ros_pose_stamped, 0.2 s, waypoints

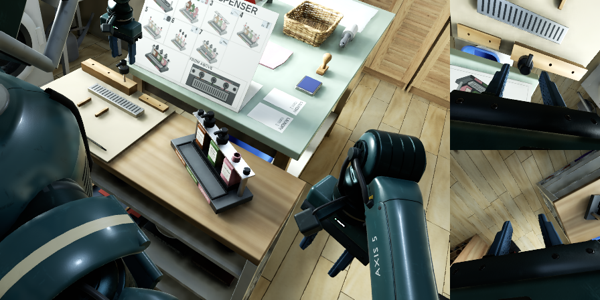R 359 -340 1075, 0 0 -100, 1 100 0, 46. L 506 481 935, 5 3 -100, -39 92 1, 52. Base. Camera 5 -396 1536, 57 46 -69, 73 -66 16
right_pose: {position: {x: 0.3586, y: -0.3399, z: 1.0751}, orientation: {x: -0.004, y: -1.000, z: -0.001, w: 0.001}}
right_gripper: {position: 0.0458}
left_pose: {position: {x: 0.5062, y: 0.4815, z: 0.9349}, orientation: {x: -0.198, y: 0.980, z: 0.009, w: 0.027}}
left_gripper: {position: 0.0517}
base: {forward: 0.0000, left: 0.0000, turn_left: 0.000}

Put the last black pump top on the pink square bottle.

right_pose: {position: {x: 0.3585, y: -0.3390, z: 1.0762}, orientation: {x: -0.008, y: -1.000, z: -0.002, w: 0.003}}
left_pose: {position: {x: 0.5062, y: 0.4815, z: 0.9099}, orientation: {x: -0.198, y: 0.980, z: 0.009, w: 0.027}}
left_gripper: {position: 0.0417}
